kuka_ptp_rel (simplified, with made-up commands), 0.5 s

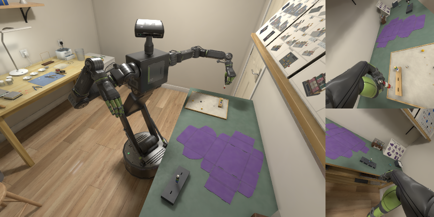R joints -26 68 82 129 93 -110 18, 255 -440 342, 0 0 -100, 100 0 0, 96, tips 15 -12 123, 21 106 124, 4 106 125, -13 107 122, -28 104 102. L joints 100 90 -99 70 121 -70 -59, 408 585 199, 0 0 -100, -83 55 0, 3, tips 15 -39 123, 24 -58 126, 6 -56 125, -10 -43 56, -22 -42 51. Torso joints 450. Base. Camera 853 -756 835, -53 60 -60, 72 69 6

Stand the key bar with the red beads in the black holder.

L: PTP_REL {A1 0.20, A2 0.41, A3 0.29, A4 0.56, A5 -0.51, A6 0.05, A7 0.78}
L: GRIP(0.0)
L: SET_thumb({thumb_x -0.1, thumb_y -1.8, thumb_z -0.9})
L: SET_index({index_x -0.7, index_y 1.3, index_z -1.1})
L: SET_middle({middle_x 0.0, middle_y 0.4, middle_z -0.9})
